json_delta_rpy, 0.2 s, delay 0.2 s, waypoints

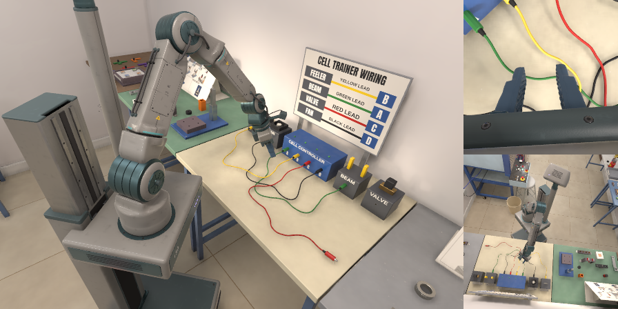R 404 403 951, 40 9 -91, 21 -98 0, 34. Base. Camera 383 -471 1555, -13 80 -59, 98 18 4

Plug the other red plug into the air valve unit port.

{"arm": {"position": {"x": 46.7, "y": -90.2, "z": -0.3}, "rotation": {"roll": -0.5, "pitch": 0.1, "yaw": -13.3}}, "base": {"forward": -0.1, "left": 0.0, "turn_left": 0.0}}
